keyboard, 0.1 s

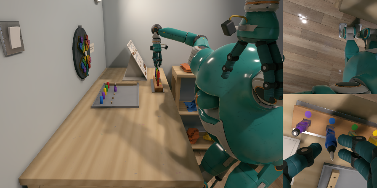R 108 300 1398, 3 100 -1, 31 -2 -95, 22, tips 0 -20 146, 12 19 147, -12 19 147. L 237 132 433, 0 100 0, -25 0 97, 126, tips 0 75 145, 12 -74 147, -12 -74 147. Base. Camera 441, 0 35 94, 100 0 0

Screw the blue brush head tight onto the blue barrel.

R> a1 q12
